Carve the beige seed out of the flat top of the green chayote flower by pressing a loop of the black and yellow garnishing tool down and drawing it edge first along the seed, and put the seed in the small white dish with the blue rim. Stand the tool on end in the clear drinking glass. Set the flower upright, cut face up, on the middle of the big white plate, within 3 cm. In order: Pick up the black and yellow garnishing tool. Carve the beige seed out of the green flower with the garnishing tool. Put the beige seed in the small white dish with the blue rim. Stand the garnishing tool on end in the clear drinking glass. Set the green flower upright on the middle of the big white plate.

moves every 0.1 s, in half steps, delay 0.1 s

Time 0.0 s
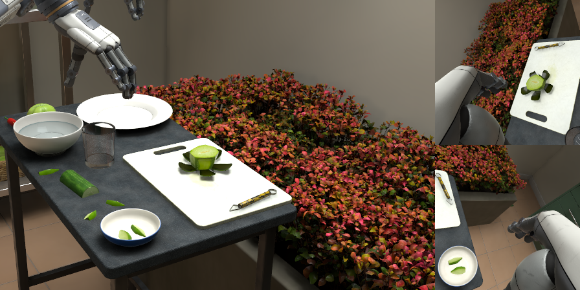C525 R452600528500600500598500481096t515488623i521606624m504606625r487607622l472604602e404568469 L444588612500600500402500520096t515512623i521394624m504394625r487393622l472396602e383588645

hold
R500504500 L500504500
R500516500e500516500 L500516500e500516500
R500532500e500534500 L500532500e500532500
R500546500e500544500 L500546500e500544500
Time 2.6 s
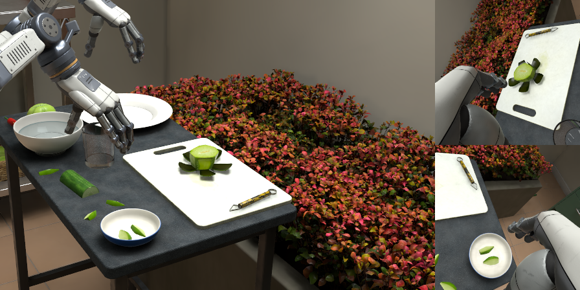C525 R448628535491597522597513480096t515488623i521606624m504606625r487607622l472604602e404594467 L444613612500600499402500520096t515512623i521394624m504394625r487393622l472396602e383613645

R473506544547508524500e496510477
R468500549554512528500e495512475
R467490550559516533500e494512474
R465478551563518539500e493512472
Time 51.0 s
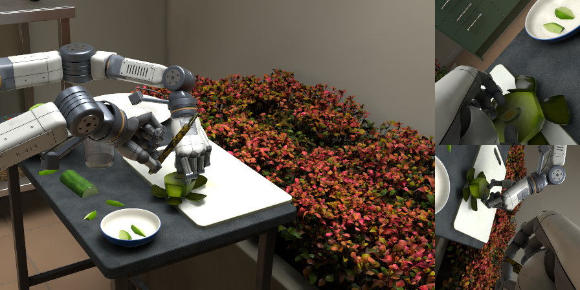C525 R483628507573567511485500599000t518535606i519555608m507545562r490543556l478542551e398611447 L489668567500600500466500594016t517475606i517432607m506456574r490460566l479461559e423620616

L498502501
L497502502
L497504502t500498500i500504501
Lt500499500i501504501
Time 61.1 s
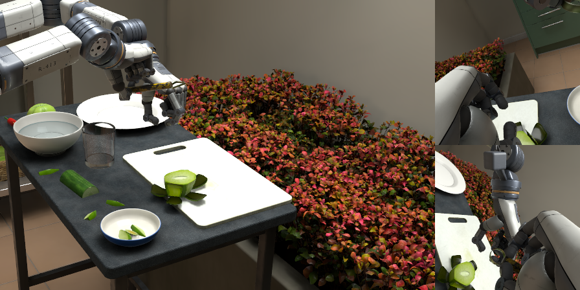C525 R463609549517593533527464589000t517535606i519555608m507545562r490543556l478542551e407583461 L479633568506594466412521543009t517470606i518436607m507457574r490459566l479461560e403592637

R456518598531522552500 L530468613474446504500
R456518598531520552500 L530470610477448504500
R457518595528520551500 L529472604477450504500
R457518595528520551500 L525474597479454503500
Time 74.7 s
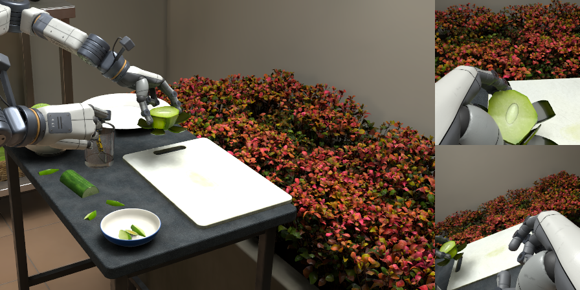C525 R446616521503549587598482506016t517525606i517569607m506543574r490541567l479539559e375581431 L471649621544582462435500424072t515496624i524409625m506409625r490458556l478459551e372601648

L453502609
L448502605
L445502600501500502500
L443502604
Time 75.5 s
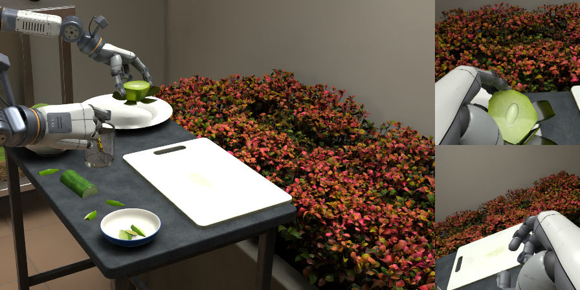C525 R446616521503549587598482506016t517525606i517569607m506543574r490541567l479539559e375581431 L447650668544582463435500424072t515496624i524409625m506409625r490458556l478459551e347604645

L456528575
L472548547
L487556522
L497550506501500502500
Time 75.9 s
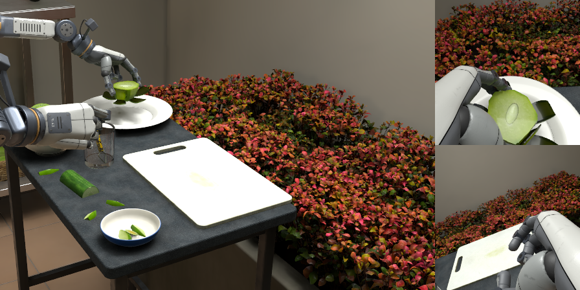C525 R446616521503549587598483506016t517525606i517569607m506543574r490541567l479539559e375581431 L440659679544582463435500424072t515496624i524409625m506409625r490458556l478459551e347610644

L500532500
L500514500
L500502500t503482499r499499499l500499499
hold
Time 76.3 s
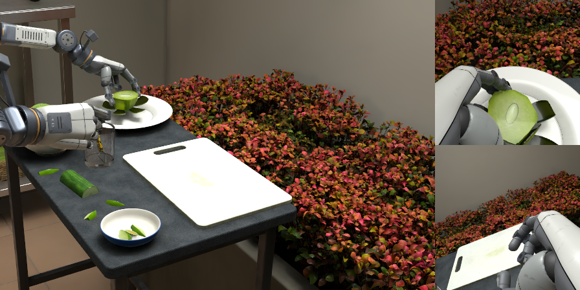C525 R446616521503549587598482506016t517525606i517569607m506543574r490541567l479539559e375581431 L440664680544582463435500424072t515496624i524409625m506409625r490458556l478459551e348611644

hold
hold
L500508500
L500518500
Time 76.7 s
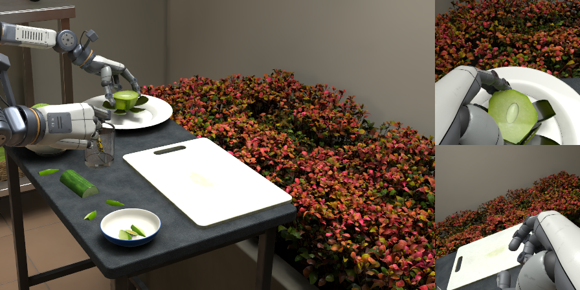C525 R446616521503549587598482506016t517525606i517569607m506543574r490541567l479539559e375581431 L440665679544582463435500424072t516496624i524409625m506409625r490457556l478458551e348611644

L500522500t500482500
L500520500500502500500
L500516500
L500512500500500500500
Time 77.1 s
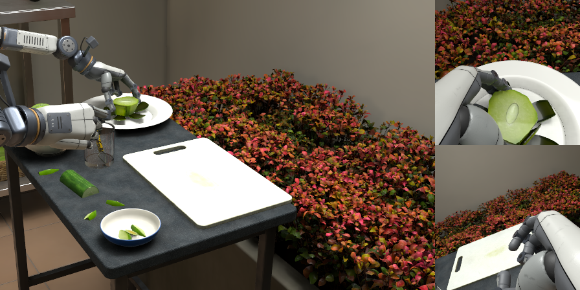C525 R446616521503549587598483506016t517525606i517569607m506543574r490541567l479539559e375581431 L441669680544582463435500424072t515496624i524409625m506409625r490457556l478458551e349614644

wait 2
Lt500487500i500507500m500506500
Lt500495500i500502500m500502500
L497506499t500501500i500499500m500499500
Lt500503500i500497500m500497500
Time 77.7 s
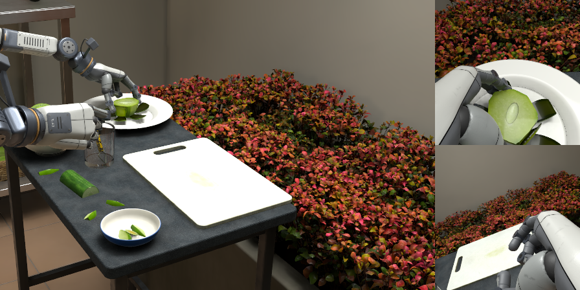C525 R446616521503549587598482506016t517525606i517569607m506543574r490541567l479539559e375581431 L441669680544582463435500424073t516497624i524409625m506409625r490457556l478458551e349614644

Lt499505500i500495500m500495500
Lt499511500i499493501m500490500r500502504l501502503
Lt499509500i499493500m500492500r500501504l500501503
Lt500505500r500502507l501502506
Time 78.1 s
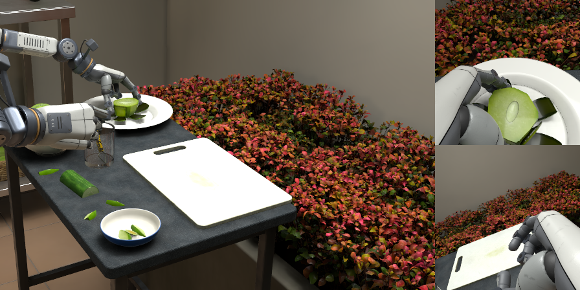C525 R446616521503549587598482506016t517525606i517569607m506543574r490541567l479539559e375581431 L440670679544582463435500424090t515505625i524401626m506401625r490458557l478459552e349614644

Lm500499500r500500504l500501503
Ll501502504
Lr500500502l501501503
Lr500500502
Lr500500502
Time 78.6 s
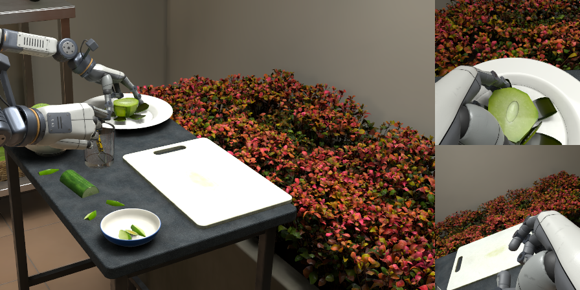C525 R446616521503549587598482506016t517525606i517569607m506543574r490541567l479539559e375581431 L440670679544582463435500424094t515507624i523399625m506399625r490459564l479461559e349614644

Lr500500502l500500501
L500496500
L494482506r500501501
L487464513r500501501
L478444518
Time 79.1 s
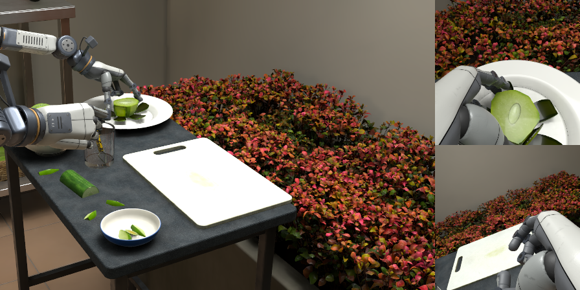C525 R446616521503549587598482506016t517525606i517569607m506543574r490541567l479539559e375581431 L439666681544582463435500424094t515507624i523399625m506399625r490460566l478461559e348613644

L476430521
L477422520
L481420516
L485430514
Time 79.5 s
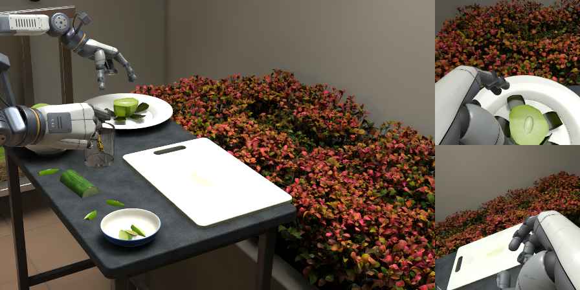C525 R446616521503549587598482506016t517525606i517569607m506543574r490541567l479539559e375581431 L434649685544582463435500424094t515507624i523399625m506399625r490460566l478461559e344608644

L488442512
L492458510
L494470506
L497484502
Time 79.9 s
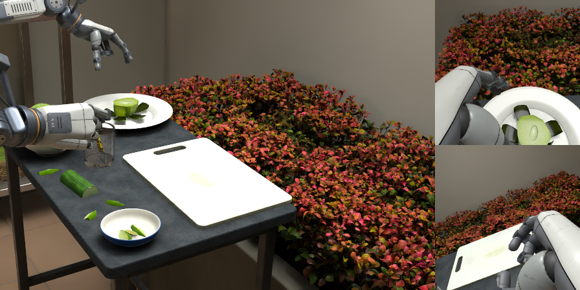C525 R446616521503549587598482506016t517525606i517569607m506543574r490541567l479539559e375581431 L432639687543582463435500424094t515507624i523399625m506399625r490460566l478461559e343605644

hold
hold
hold
hold
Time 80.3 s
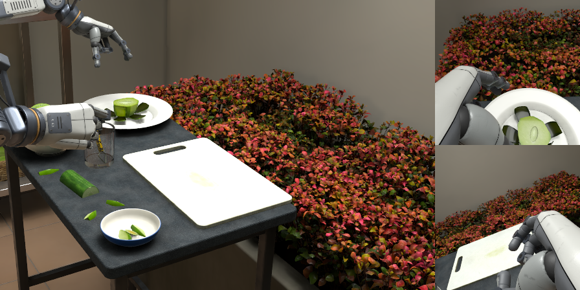C525 R446616521503549587598482506016t517525606i517569607m506543574r490541567l479539559e375581431 L432639687543582463435500424094t515507624i523399625m506399625r490460566l478461559e343604644

hold
hold
hold
hold
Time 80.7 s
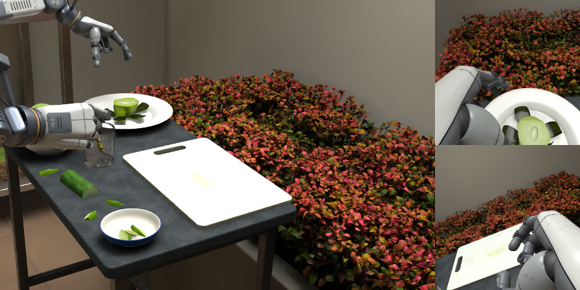C525 R446616521503549587598482506016t517525606i517569607m506543574r490541567l479539559e375581431 L432639687544582463435500424094t515507624i523399625m506399625r490460566l478461559e343604644

done
